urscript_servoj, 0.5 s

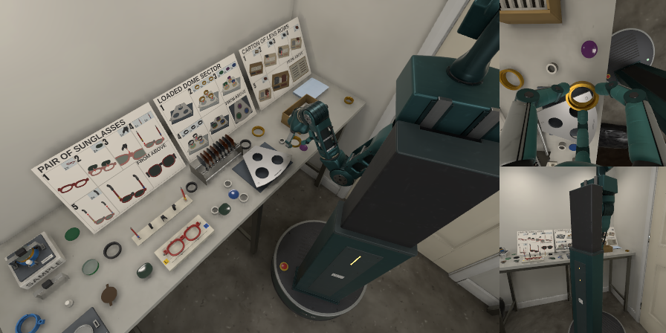R joints -75 11 138 -28 -111 -158, 216 303 101, 3 3 -100, -83 -55 -4, 47, tips 0 -32 152, 27 15 151, -29 17 152. Torso joints 677. Base. Camera -548 277 965, 55 16 -82, 30 -95 2
servoj([-1.3057, 0.1943, 2.4004, -0.4926, -1.9414, -2.7580])
rq_move(173)
set_thumb([0.000, -0.032, 0.152])
set_index([0.027, 0.015, 0.151])
set_middle([-0.029, 0.017, 0.152])
set_torso([0.677])
set_base([0.000, 0.000, 0.0000])

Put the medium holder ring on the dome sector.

servoj([-1.5048, 0.2173, 2.2314, -0.4500, -1.8541, -2.6866])
rq_move(198)
set_thumb([0.000, -0.016, 0.147])
set_index([0.009, 0.005, 0.144])
set_middle([-0.009, 0.005, 0.144])
set_base([0.000, 0.000, 0.0002])
